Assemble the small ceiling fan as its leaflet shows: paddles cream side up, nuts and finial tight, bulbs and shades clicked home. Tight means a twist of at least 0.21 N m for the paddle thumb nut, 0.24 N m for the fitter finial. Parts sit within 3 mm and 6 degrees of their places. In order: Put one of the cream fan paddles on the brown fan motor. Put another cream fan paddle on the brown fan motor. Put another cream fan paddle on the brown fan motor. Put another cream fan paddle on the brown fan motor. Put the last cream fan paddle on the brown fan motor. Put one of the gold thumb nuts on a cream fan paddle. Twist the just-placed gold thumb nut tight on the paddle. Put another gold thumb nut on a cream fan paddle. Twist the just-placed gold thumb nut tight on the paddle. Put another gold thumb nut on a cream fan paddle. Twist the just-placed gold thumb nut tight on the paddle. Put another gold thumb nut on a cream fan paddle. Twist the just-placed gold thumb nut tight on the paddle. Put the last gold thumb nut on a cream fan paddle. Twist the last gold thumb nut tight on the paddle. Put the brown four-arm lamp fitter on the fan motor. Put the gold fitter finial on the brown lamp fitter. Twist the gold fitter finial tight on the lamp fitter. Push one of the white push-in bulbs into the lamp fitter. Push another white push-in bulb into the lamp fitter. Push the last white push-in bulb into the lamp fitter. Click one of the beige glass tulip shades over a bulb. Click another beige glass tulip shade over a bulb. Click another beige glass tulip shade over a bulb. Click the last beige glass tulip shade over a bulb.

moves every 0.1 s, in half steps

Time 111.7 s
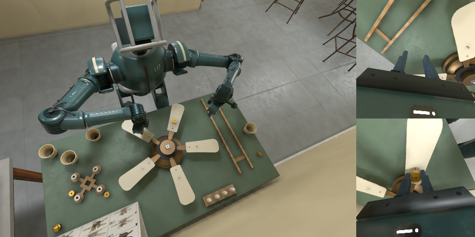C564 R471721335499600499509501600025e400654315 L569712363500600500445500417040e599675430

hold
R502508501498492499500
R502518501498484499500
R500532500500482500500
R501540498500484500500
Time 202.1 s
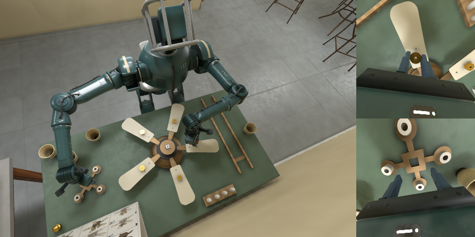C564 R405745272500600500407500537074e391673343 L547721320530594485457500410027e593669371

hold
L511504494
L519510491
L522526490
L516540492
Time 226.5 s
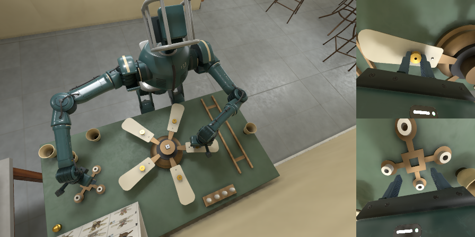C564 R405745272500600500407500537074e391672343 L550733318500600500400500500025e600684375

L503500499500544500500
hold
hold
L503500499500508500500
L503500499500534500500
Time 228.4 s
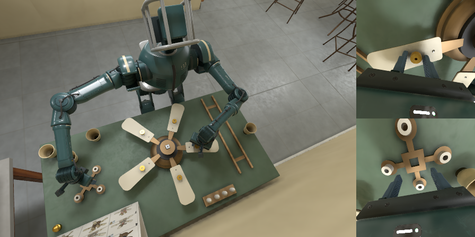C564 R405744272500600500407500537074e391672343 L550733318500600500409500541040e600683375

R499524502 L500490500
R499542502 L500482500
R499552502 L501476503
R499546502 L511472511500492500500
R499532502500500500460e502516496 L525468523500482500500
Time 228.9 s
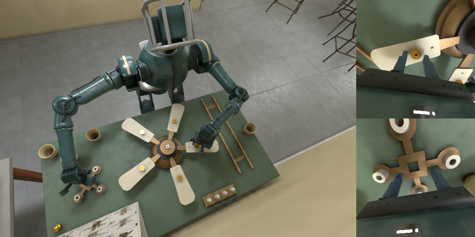C564 R405755272500600500407499537074e393674341 L551728319500600500408500540040e601681376

R500514500500500500460e498516499 L546468545500464500500
R498504499500500500460e498508504 L564472564500450500500
R498500499500500500460e499500502 L582472583500434500500
R500500500500500500490e502498501 L592474595500426500500
R500500500500500500490 L597474600502422501500
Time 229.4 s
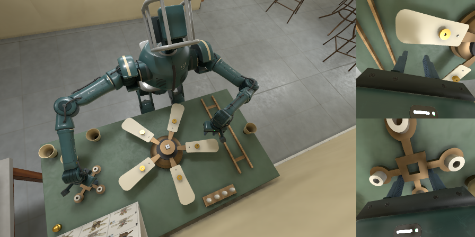C564 R405757272500600500407499537060e393676341 L569721336500600499400500493040e619679393

R500500500500500500490 L599474600502422501500e567488619
L597476599502422501500e552482624
L595476599502424501500
L587478591502430501500
L576480578503440499500
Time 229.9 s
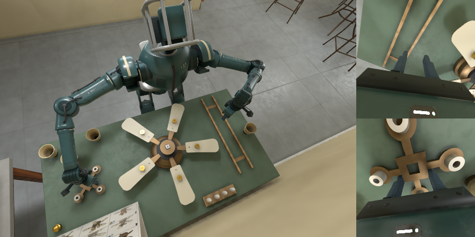C564 R405757272500600501407499537060e393676341 L594714362499600499428498431040e632676426

L553486555503456499500
L534490534500472500500
L516496518500488500500
L506500507
L502500501503500499500
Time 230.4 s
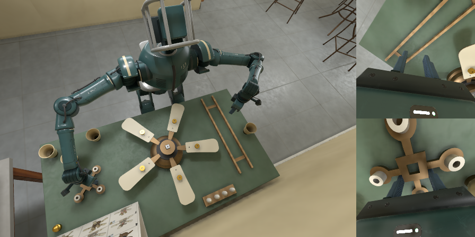C564 R405757272500600500407500537060e393676341 L602712370499600499445499416040e633676437

hold
L499500497500500500500
R500498500
R500494500
R500488500
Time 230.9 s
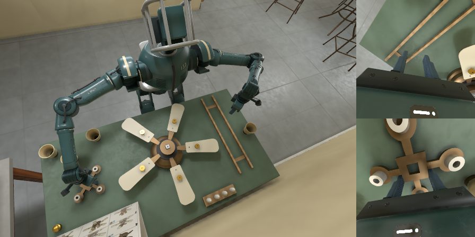C564 R405756272500600501407499537060e393676341 L602712370499600500445499416040e633676437

R501474498
R503462499 L501500503
R506444500497498501500
R511432505497494501500
R522420509498490499500
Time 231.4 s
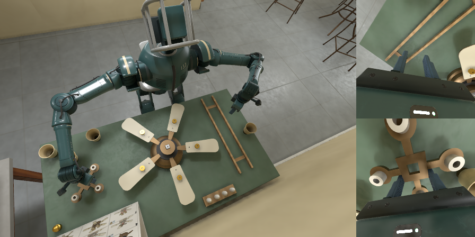C564 R407744273499600500406499535060e390674344 L602712370499600500445499416040e633676437

R536412517500486500500
R556412526500480500500
R577420534500476500500
R595440542500476500500
R609456550500476500500e507482494
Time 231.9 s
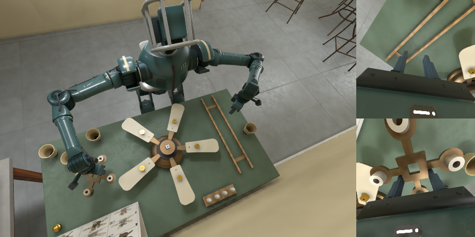C564 R425725281499600499401499517060e388671347 L602712370499600500445499416040e633676437

R617468556500474500500e515478485
R619474557501474498500
R621478558503476499500
R621478558502476501500
R625476559500474500500e550468458
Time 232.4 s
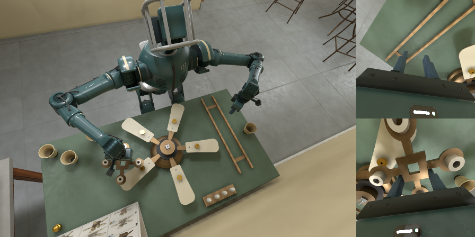C564 R456719295498600500400498494060e395666340 L602712370499600500445500416040e633676437

R623476558499474497500e556464459
R621476558501476498500e566464456 L500500500
R621476558501476498500e578466455
R621478558501474498500e588466457
R617482556500476500500e592470461
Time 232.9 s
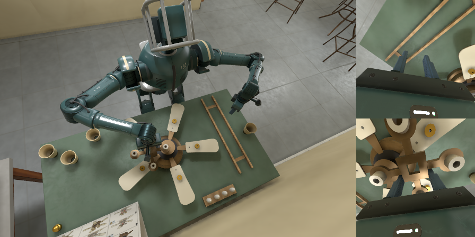C564 R488713310499600500404499471060e413656329 L602712370499600500445499416040e633675437

R605490549500478500500e589476468
R591498541501482498500e579482477
R564502529499488497500
R540502519499492497500
R518500508
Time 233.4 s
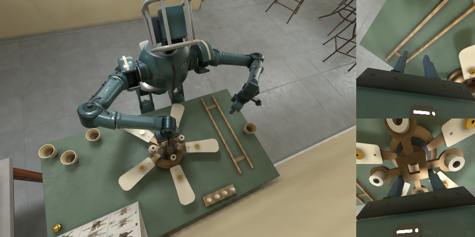C564 R506713318500600499409499459060e431652323 L602712370499600500445499416040e633676437

hold
hold
hold
R498506499
R500516500
R500532500
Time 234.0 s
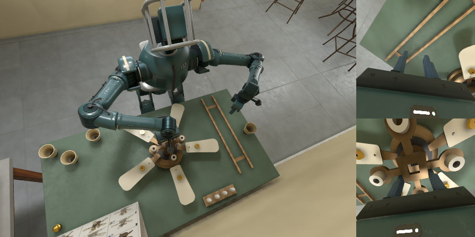C564 R506715318500600500409500460060e432653322 L602712370499600500445499416040e633676437

R501540498500498500500
R500540500
R500532500500500500500
R499520502
R500510500
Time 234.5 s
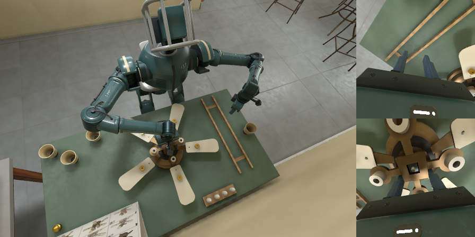C564 R506725318499600500409500459060e433658321 L602712370499600500445499416040e633676437

R500504500
hold
hold
R500502500500500500514
hold
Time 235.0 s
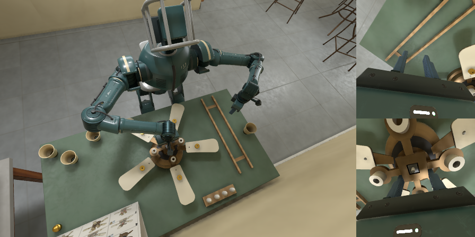C564 R506725318499600500409499459061e433658321 L602712370499600500445499416040e633676437

hold
hold
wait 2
R500496500
R500490500
R500480500
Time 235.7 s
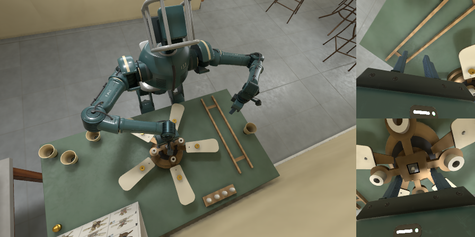C564 R506725318499600500409499459074e433658321 L602712370499600500445499416040e633676437

R500470500
R500458500
R500452500
R500452500
R500456500e499476508
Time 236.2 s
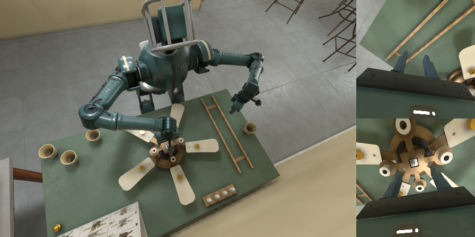C564 R506714318500600500409499459074e432654322 L602712370499600500445499416040e633676437

R500466500
R500476500
R500488500
hold
hold
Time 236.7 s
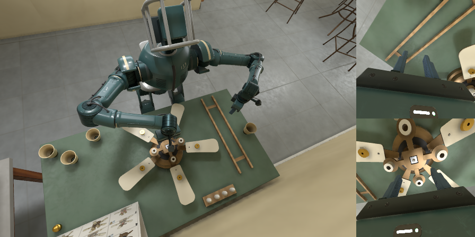C564 R506708318499600500409499459074e432651323 L602712370499600500445499416040e633676437

hold
B500499501
B499496503
B497492505
B495487508
B494483511
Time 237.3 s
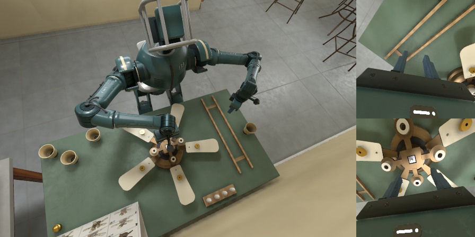C564 R504708318499600500410499457074e430651322 L599712372499600500447499415040e630676438

B494479514
B493476517
B491472519
B490469521
B489466523
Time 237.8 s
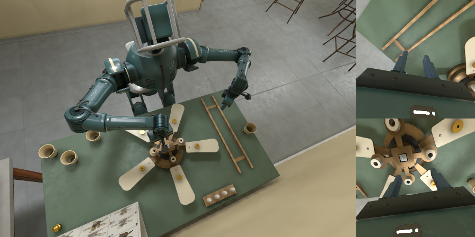C564 R497708317499600500413499451074e423651317 L588712377499600500453499412040e615676445

B489464524
B488463525
B488461526
B488460527
B488460527
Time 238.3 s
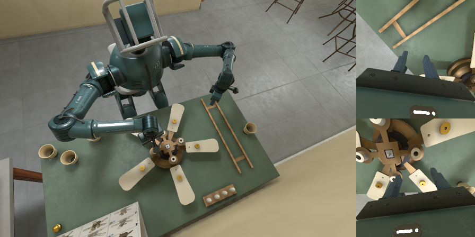C564 R486708315499600500418499443074e413651308 L571712383499600500461499408040e592676454

B488461527
B488461526
B488463525
B489465524
B489467523
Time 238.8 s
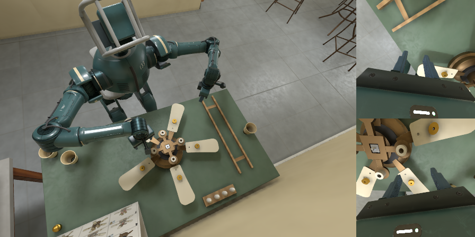C564 R476708312500600500423499436074e404651298 L555712388499600499470499405040e568676460

B490469520
B491472518
B493476516
B494480514
B495484511
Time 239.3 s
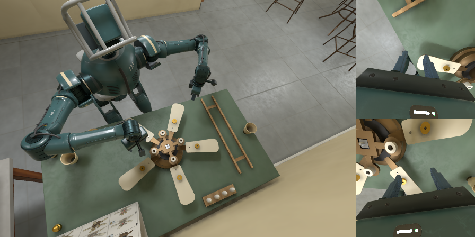C564 R470708309500600500427499431074e398651291 L543712390499600499476499403040e551676463

B496488508
B497492505
hold
hold
hold
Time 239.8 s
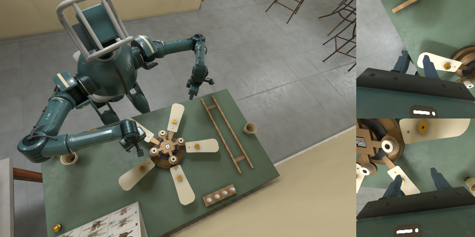C564 R468708309500600500428499431074e397651289 L541712390499600499477499403040e547676464

R491504489500504500472
R476508475500508500500
R456516454500514500500
R438524435500520500500
R424530417500526500500
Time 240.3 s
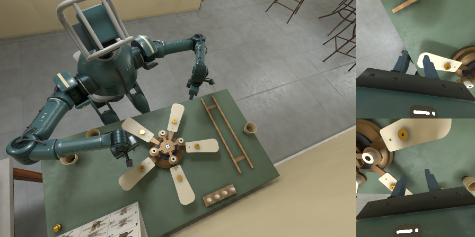C564 R458712298500600500420500440046e386654287 L541712390499600499477499403040e547676464

R414532407500528500500
R408534402500530500500e404530509
R408536402499530501500
R408534399499532501500
R407534400499532501500
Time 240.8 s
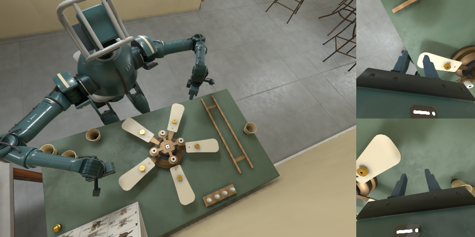C564 R434721272500600500407500464046e363663290 L541712390499600499477499403040e547676464

R407534400500530500500
R408536402500530500500
R410534400497530500500
R410534400497530500500e476514511
R408534399497532500500e490504505
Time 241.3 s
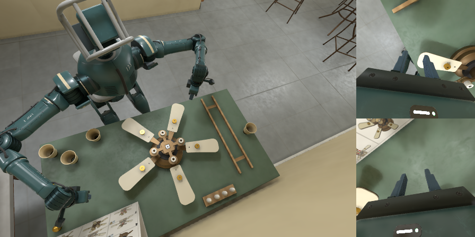C564 R409731247500600500400500491046e351670294 L541712390499600499477499403040e547676464

R408534399499532501500e501508499
R410534400499530501500e514512491
R411534402499530501500e529510483
R421530411497528500500e537508480
R432526421497524500500e547512478
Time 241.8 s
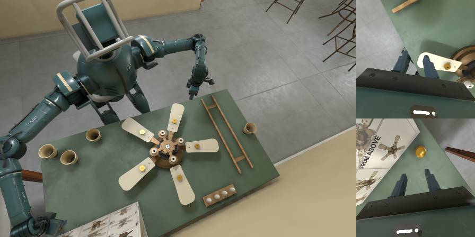C564 R385739222500600500402500518046e356673291 L541712390499600499477499403040e547675464

R452518442497516500500e545508481
R472512463497510500500e533512485
R489504482e518504492
Re507500495
R504498498500500500500
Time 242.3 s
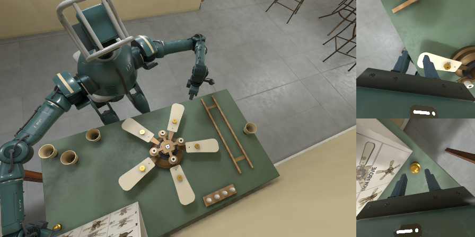C564 R379742216500600500403500525046e363674288 L541712390499600499477499403040e547676464

R503500500
hold
hold
R500508500
R500518500
R501532499
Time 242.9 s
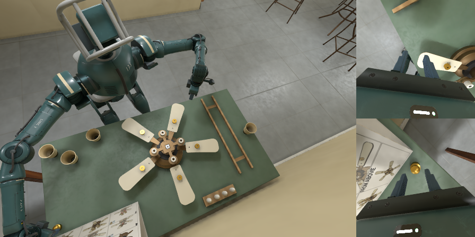C564 R379743216500600500403500525046e364675288 L541712390499600499477499403040e547676464

R501542499
R500548500
R500548500
R501538499
R501524499
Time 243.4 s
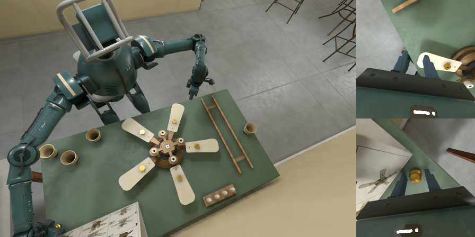C564 R380755216500600500403500525046e367680287 L541712390499600499477499403040e547676464

R500510500
hold
R500500500
R499500499500498500460
R500500500500498500460
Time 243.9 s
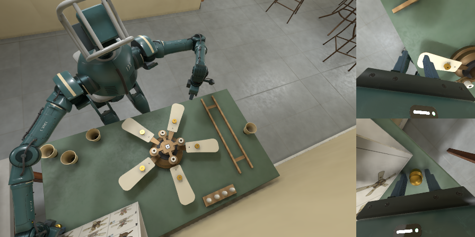C564 R380756215500600500403500524045e368681287 L541712390499600499477499403040e547676464

R500500500500500500460
R500500500500500500464
hold
hold
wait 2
R500496500
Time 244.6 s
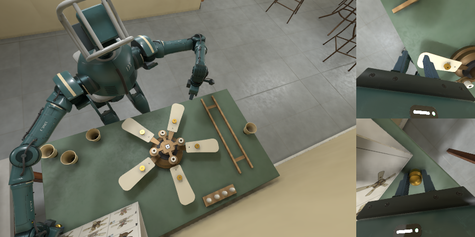C564 R380756216500600500403500524031e368681287 L541712390499600499477499403040e547676464

R500494500
R500486500
R501480501
R507474507500492500500
R520472516500478500500
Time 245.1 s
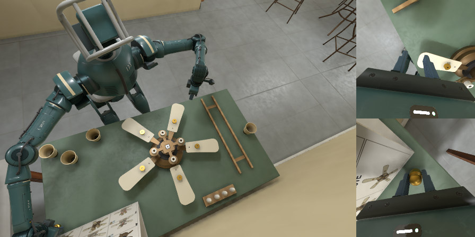C564 R381752216500600500402500520031e366679287 L541712390499600500477499403040e547676464

R542468531500456500500
R563466547500436500500
R582466565500414500500
R596464575501398499500
R602464578501392499500
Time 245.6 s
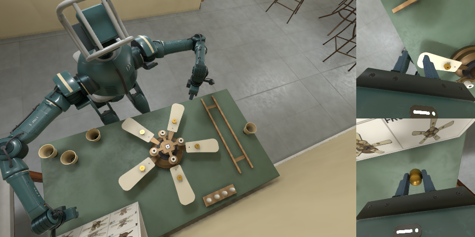C564 R401743231500600499413499450031e357674291 L541712390499600500477499403040e547676464

R601464579503392500500
R602462581503392500500e515482495
R604462579501390499500e528476490
R605462581501390499500
R602464581503392500500
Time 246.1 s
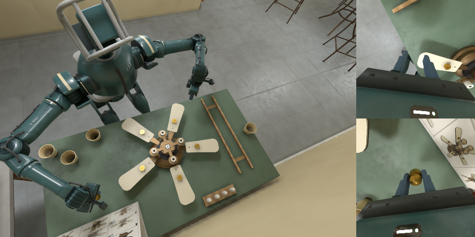C564 R428733252500600500495500400031e362669289 L541712390499600500477499403040e547675464

R602464581503392500500
R601464579501390499500e565476486
R602464578501390499500
R602462578501390499500
R604462579500390500500
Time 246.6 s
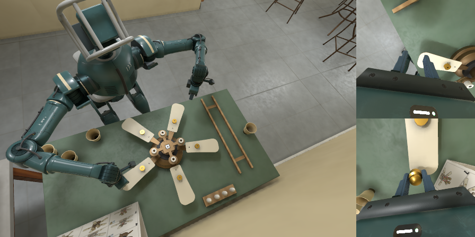C564 R455723272499600500582501442031e380663285 L541712390499600500477499403040e547676464

R602462578500392500500
R601464579501392499500e597476507
R602464578501392499500
R604462579500390497500
R602464578501390499500
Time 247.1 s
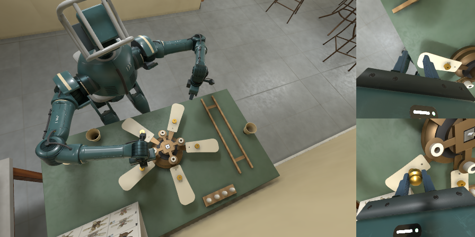C564 R482713293499600499593501537031e405659288 L541712390499600500477499403040e547676464

R602468578501390499500
R601476577500394497500
R592484571500402497500
R577494561499418499500e580500546
R554500542499442499500e554500536
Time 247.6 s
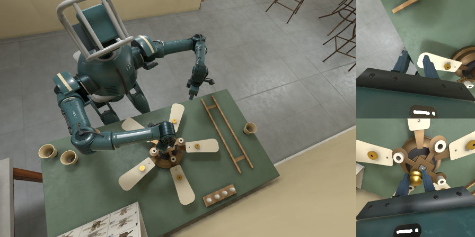C564 R506709311500600499533501594031e431659298 L541712390499600500477499403040e547676464

R535502527500462497500e533502523
R515502511501482499500
hold
R500500500
hold
R500500500
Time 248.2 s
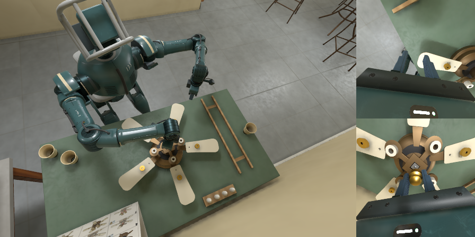C564 R509710313500600500521500598031e435659302 L541712390499600499477499403040e547676464

R500506497
R500516497
R501532499
R500544500
R500544500
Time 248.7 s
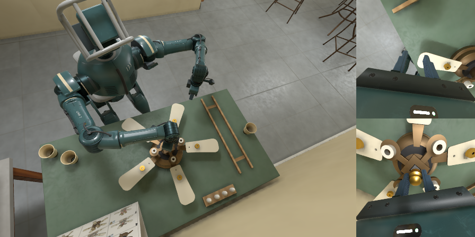C564 R509717313500600500521500598031e435662301 L541712390499600499477499403040e547676464

R500534500
R500522500
R500514500
hold
hold
